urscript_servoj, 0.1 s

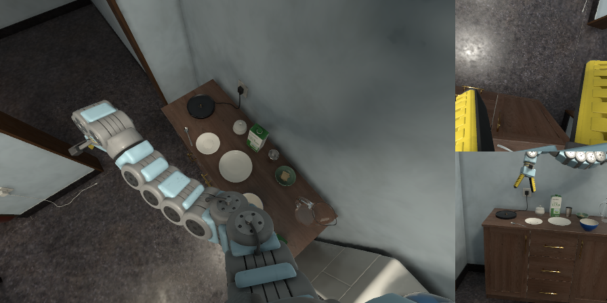R joints 27 17 -28 14 -15 -36 72, 747 197 372, 10 36 -93, 86 45 26, 92. Torso joints 517. Base. Camera 265 -34 1040, 29 -22 -93, -60 -80 0
servoj([0.4736, 0.2886, -0.4933, 0.2481, -0.2656, -0.6270, 1.2565])
rq_move(0)
set_torso([0.517])
set_base([0.000, 0.000, 0.0000])

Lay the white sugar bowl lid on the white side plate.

servoj([0.4744, 0.2899, -0.4927, 0.2469, -0.2621, -0.6266, 1.2586])
set_base([0.058, 0.000, 0.0000])
